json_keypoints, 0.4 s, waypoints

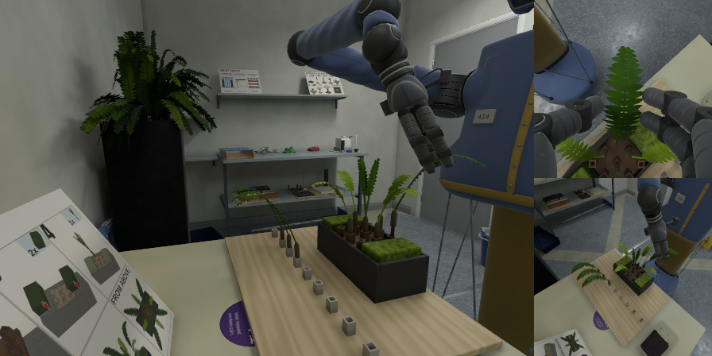R 515 114 1065, -28 34 -90, 72 69 3, 42, tips 0 -33 176, 15 31 178, -15 31 178. Base. Camera 992 533 1132, -27 -94 -19, -96 28 -2
{"arm": {"points": [549.3, 73.6, 1172.6, 493.1, 92.6, 1063.8, 537.6, 135.3, 1065.8], "thumb": [0.0, -33.0, 176.0], "index": [15.2, 31.2, 177.8], "middle": [-15.2, 31.1, 177.8]}, "base": [0.0, 0.0, 0.000]}

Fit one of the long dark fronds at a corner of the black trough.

{"arm": {"points": [550.5, 72.9, 1161.6, 499.6, 97.1, 1053.0, 533.6, 129.7, 1054.6], "thumb": [0.0, -26.0, 174.2], "index": [15.2, 25.6, 176.7], "middle": [-15.2, 25.6, 176.7]}}
